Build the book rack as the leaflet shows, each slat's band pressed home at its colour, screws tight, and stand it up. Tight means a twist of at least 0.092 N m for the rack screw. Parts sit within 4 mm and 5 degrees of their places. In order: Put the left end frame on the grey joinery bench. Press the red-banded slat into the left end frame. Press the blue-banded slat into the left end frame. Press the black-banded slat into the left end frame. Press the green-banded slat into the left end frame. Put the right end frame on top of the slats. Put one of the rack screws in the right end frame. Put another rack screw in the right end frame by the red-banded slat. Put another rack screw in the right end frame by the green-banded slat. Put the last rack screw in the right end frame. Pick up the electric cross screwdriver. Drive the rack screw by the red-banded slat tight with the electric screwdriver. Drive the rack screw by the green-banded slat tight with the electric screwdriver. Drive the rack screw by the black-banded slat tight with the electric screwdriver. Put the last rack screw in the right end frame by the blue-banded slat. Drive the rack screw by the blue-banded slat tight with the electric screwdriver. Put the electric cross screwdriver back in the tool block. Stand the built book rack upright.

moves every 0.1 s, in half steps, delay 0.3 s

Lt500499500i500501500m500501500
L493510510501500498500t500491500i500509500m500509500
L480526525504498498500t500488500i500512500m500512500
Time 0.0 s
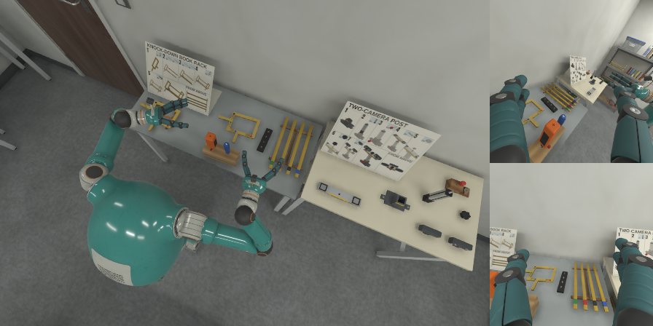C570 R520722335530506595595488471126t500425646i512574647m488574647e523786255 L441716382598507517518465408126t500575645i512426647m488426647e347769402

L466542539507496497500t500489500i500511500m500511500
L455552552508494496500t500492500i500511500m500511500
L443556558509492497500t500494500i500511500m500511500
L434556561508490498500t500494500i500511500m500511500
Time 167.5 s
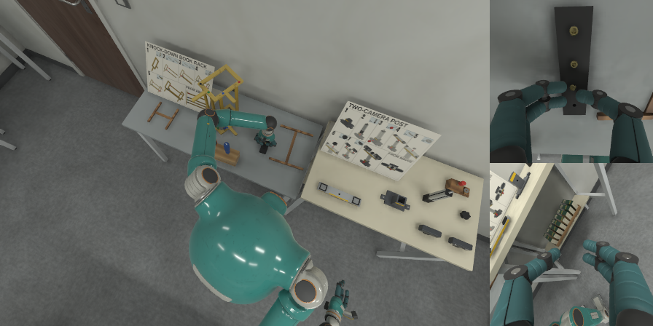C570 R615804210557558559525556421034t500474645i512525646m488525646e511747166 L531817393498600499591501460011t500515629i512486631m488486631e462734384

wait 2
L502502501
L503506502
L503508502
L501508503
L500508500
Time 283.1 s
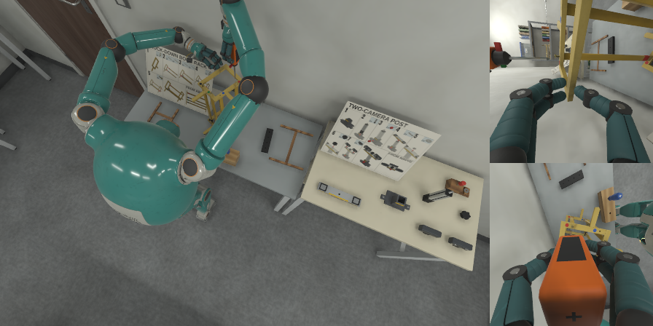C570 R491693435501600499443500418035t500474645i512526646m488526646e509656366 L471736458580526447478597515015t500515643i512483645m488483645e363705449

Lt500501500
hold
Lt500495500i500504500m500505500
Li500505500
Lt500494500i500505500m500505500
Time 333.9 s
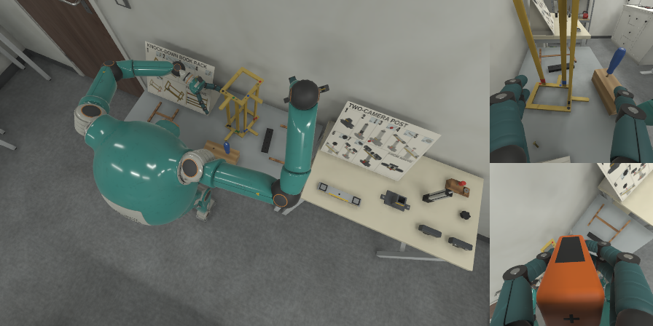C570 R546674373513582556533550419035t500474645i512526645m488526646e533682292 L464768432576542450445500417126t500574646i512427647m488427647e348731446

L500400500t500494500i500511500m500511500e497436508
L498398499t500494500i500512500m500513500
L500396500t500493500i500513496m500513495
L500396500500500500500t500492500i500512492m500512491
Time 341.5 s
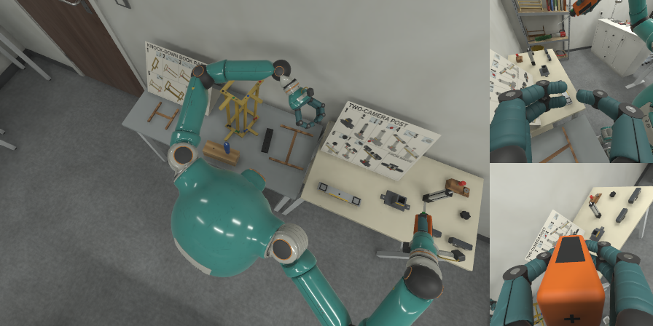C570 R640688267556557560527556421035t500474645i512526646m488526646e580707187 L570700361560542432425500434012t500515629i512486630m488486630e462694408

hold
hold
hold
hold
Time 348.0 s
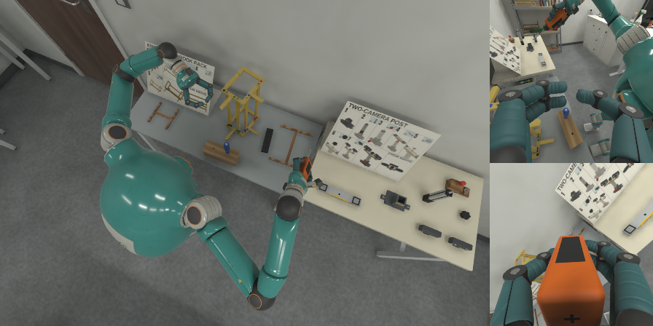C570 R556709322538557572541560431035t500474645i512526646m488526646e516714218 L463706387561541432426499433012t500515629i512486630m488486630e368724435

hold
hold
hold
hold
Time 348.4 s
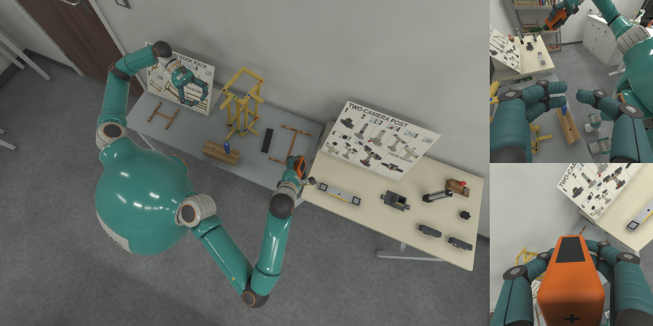C570 R551710323538557572540560431035t500474645i512526646m488526646e511714219 L459706389561541432426499433012t500515629i512486630m488486630e363724437

hold
hold
R497484498501500498500e477460484 L498488499501500498500e508504498
R494452498508498496500e448404469 L496468495e518500491
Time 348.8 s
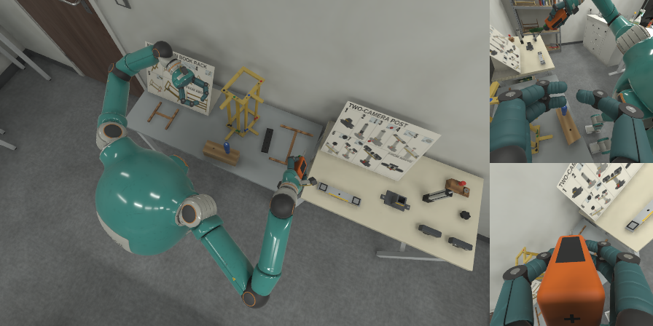C570 R552710323538557572540560431035t500474645i512526646m488526646e511714219 L460707389561542432426499433012t500515629i512486630m488486630e363724437

R491434499508498496500e439370468 L495452494503500499500e521486483
R496450495501500498500e446362480 L497452498503500499500e518478478
R505482496495502504500e458370491 L502466501e513482475
R509502501494502505500e473398504 L507488505497500501500e510498478
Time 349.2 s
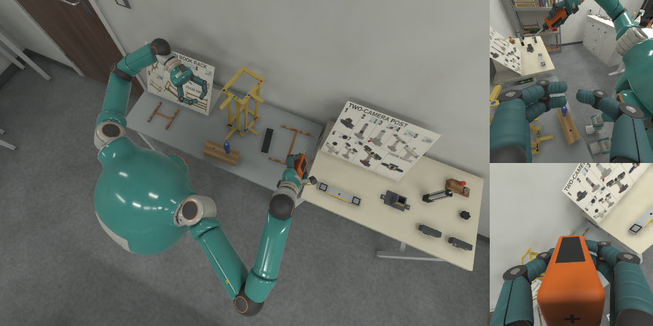C570 R551702323539554575542562434035t500474645i512526646m488526646e506704216 L459701388561542433426501433012t500515629i512486630m488486630e365724436

R507512505495500504500e483436510 L507504507496500502500e512514489
R502512504496500502500e490474510 L504512505
hold
hold
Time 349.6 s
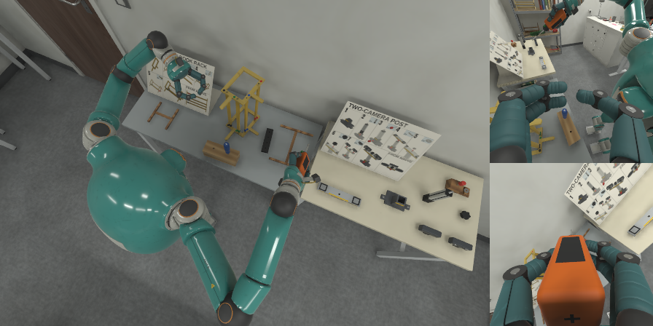C570 R552698323538556573541560432035t500474645i512526646m488526646e496677214 L459695388561541432426500433012t500515629i512486630m488486630e368720431

hold
L500498500 B500499500
B502497500
B504493500
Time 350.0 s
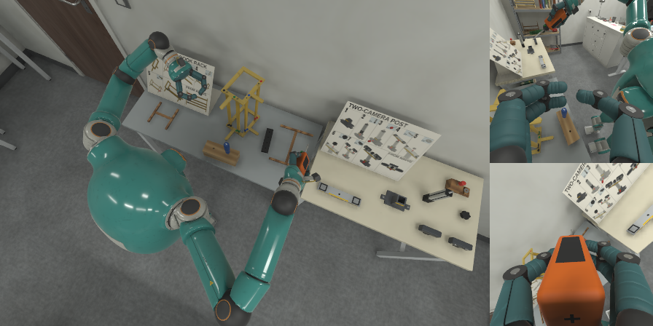C570 R552699323538557572541560431035t500474645i512526646m488526646e495674215 L459696388561542432426499433012t500515629i512486630m488486630e369722431

B507488500
B509483500
B511479500
B513476500
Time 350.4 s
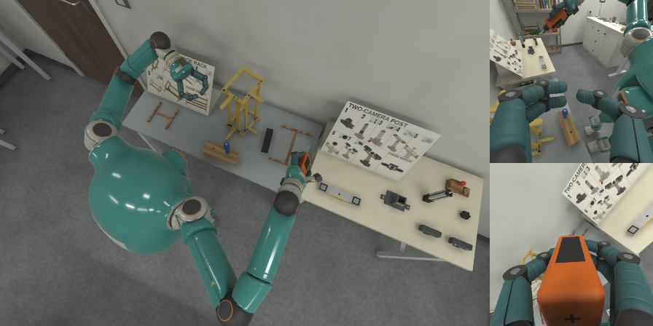C570 R554699323538557572541560431035t500474645i512526646m488526646e497674215 L462696388561541432426499433012t500515629i512486630m488486630e371722431

B515473500
B517470500
B518468500
B519466500
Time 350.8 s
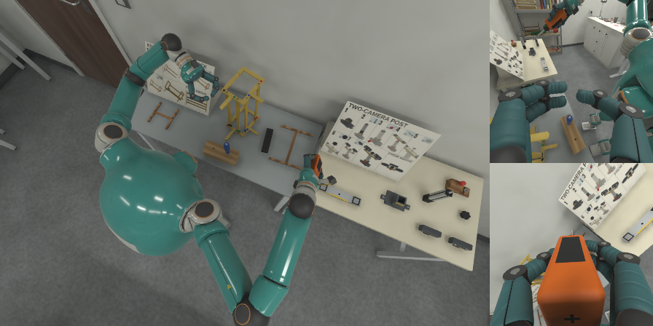C570 R565699321538557572541560431035t500474645i512526646m488526646e507674213 L473696386561542432426499433012t500515629i512486630m488486630e381722429

B520464501
B521463501
B520464500
B520464500
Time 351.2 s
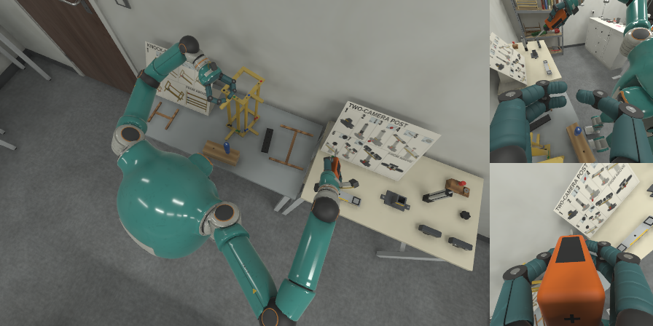C570 R582699318538557572541560431035t500474645i512526646m488526646e523674211 L489696384561542432426499433012t500515629i512486630m488486630e397722426

B519465500
B519466500
B518468500
B516470500
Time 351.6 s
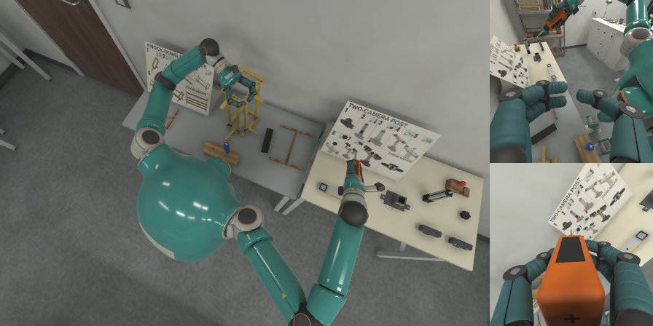C570 R600699316538557572541560431035t500474645i512526646m488526646e542674208 L508696381561542432426499433012t500515629i512486630m488486630e415722423

B515473500
B513477500
B511481500
B508485500
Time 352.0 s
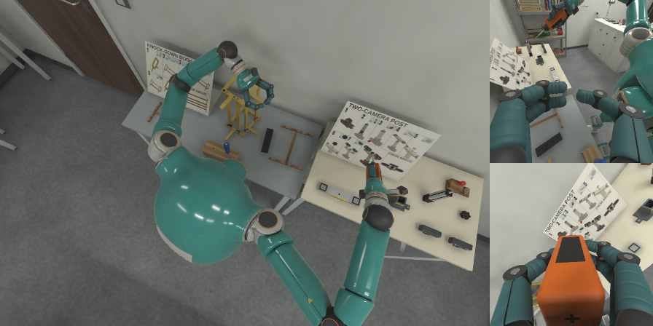C570 R616699313538558572541560431035t500474645i512526646m488526646e558674205 L524696379561542432426499433012t500515629i512486630m488486630e432722421

B506489500
B503494500
hold
hold
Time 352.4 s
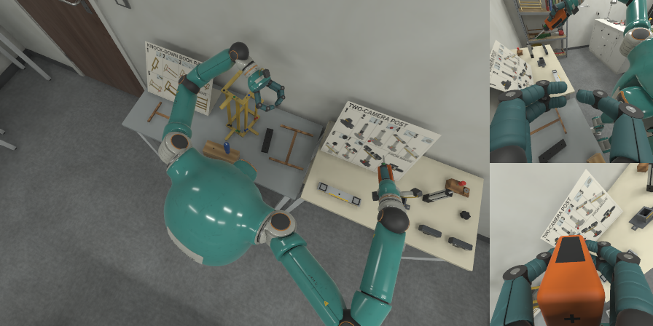C570 R625699312538558572541560431035t500474645i512526646m488526646e568674204 L533696377561542432426499433012t500515629i512486630m488486630e442722419

hold
hold
hold
L482508512502500501500
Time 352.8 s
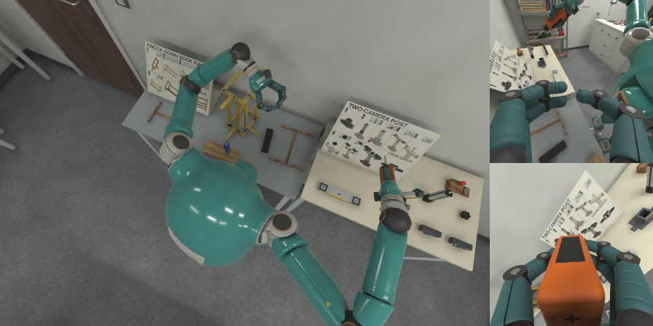C570 R626699312538557572541560431035t500474645i512526646m488526646e570674203 L533696377561542432426499433012t500515629i512486630m488486630e443722419

L462516527504500501500
L444524539506502502500
L437528546508502503500
L429532553509502501500
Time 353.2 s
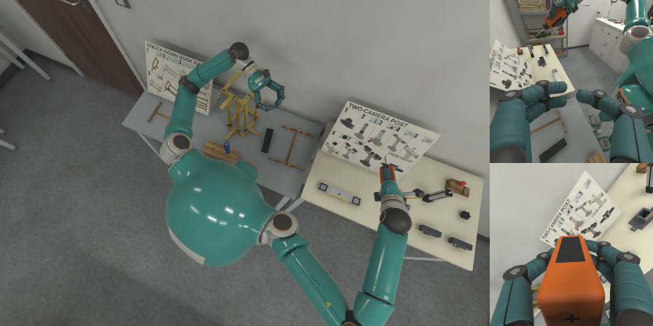C570 R626699312538557572541560431035t500474645i512526646m488526646e569674203 L531697379561543433426500433012t500515629i512486630m488486630e442723419

L425534556509500501500
L423534556508500503500
L424532554508500503500
L424532554508498503500
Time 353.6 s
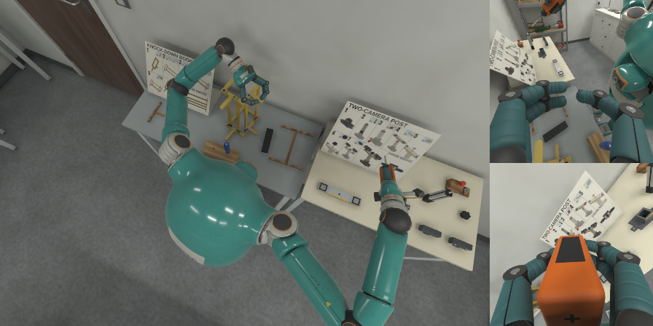C570 R626699312538557573541560431035t500474645i512526646m488526646e569674203 L516704389560547435425503434012t500515629i512486630m488486630e429726418

L424532554507496505500
L424532554505494503500
L424532557505492503500
L425536556504490505500
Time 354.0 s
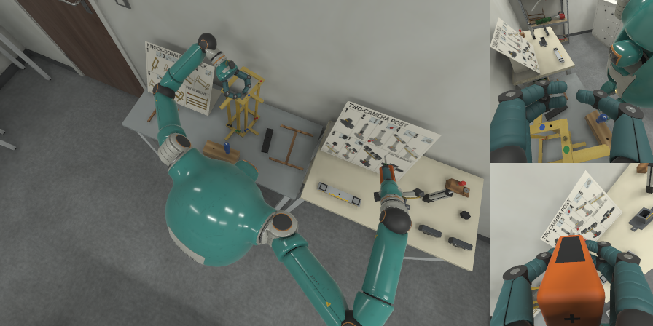C570 R626699312538557573541560431035t500474645i512526646m488526646e569674203 L499711402560552439426505432012t500515629i512486630m488486630e413728414

L428540555503488507500
L429546553503486507500
L433552548502486508500
L442564542503486514500
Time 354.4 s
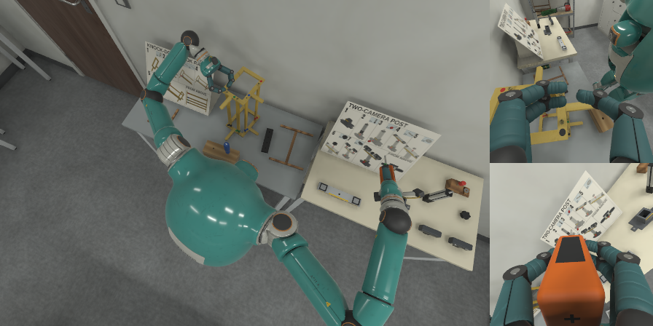C570 R626699312538557573541560431035t500474645i512526646m488526646e569674203 L482719414563555445431505427012t500515629i512486630m488486630e400730408

L451574536504486519500e463488477
L461582529503488524500e463476480
L473588522502490526500e477488484
L485596519502490528500
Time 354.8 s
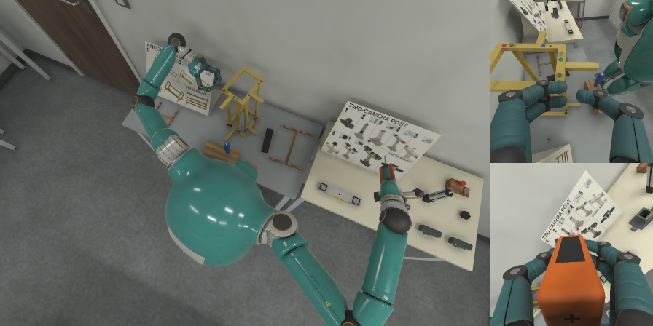C570 R626699312538557573541560431035t500474645i512526646m488526646e569674203 L468732424564561453439501420012t500515629i512486630m488486630e391732401

L495594514502490528500
L503588509502490528500
L510576507502492526500
L509558504501494520500
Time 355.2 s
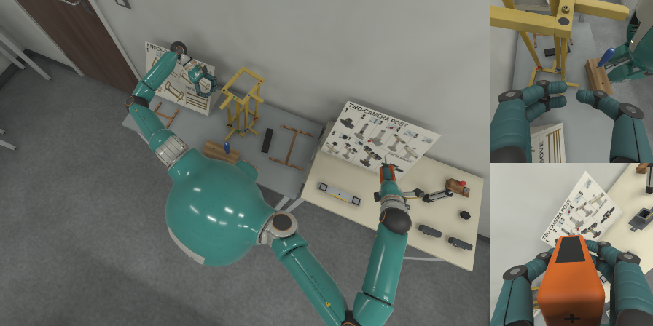C570 R626699312538557572541560431035t500474645i512526646m488526646e569674203 L462753429554573458447491416012t500515629i512486630m488486630e386729398

L508540503501496513500
L503522502500498507500
hold
hold
